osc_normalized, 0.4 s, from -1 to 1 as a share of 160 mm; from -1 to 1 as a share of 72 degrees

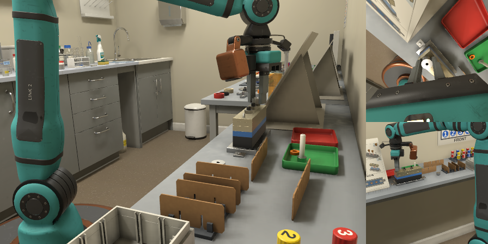R 477 432 100, 0 0 -100, 99 -10 0, 26. Camera 952 -253 244, -73 65 -24, 67 74 -4

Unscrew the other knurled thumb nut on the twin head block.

[-0.003, 0.001, 0.000, -0.001, 0.002, 0.633, 0.64]
